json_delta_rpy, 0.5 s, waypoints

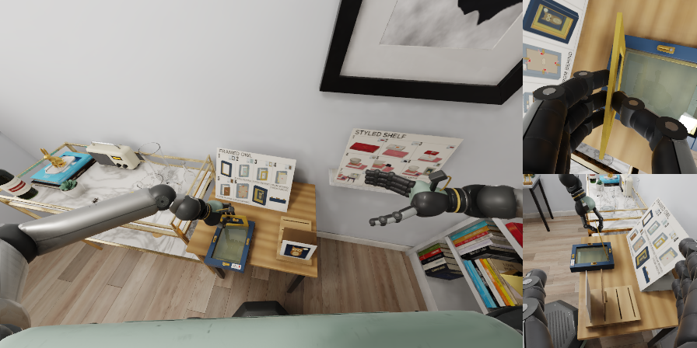R 399 -326 428, 30 89 -34, 95 -30 7, 126, tips 0 -75 145, 23 74 147, 0 74 147, -23 74 147. L 491 129 169, 33 -37 -87, -93 3 -36, 0, tips 0 9 144, 23 -7 146, 0 -7 147, -23 -7 146. Base. Camera 132 -4 842, 66 -2 -75, -3 -100 0

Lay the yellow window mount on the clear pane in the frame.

{"right": {"position": {"x": 0.3, "y": 0.2, "z": 0.0}, "rotation": {"roll": 0.0, "pitch": 0.1, "yaw": 0.0}}, "left": {"position": {"x": 13.6, "y": 1.2, "z": 0.9}, "rotation": {"roll": -0.2, "pitch": 0.1, "yaw": -7.9}, "thumb": {"thumb_x": 0.0, "thumb_y": 1.1, "thumb_z": 0.0}, "index": {"index_x": 0.0, "index_y": -1.0, "index_z": 0.0}, "middle": {"middle_x": 0.0, "middle_y": -1.0, "middle_z": 0.0}, "ring": {"ring_x": 0.0, "ring_y": -1.1, "ring_z": 0.0}}, "base": {"forward": -0.1, "left": 0.0, "turn_left": 0.0}}
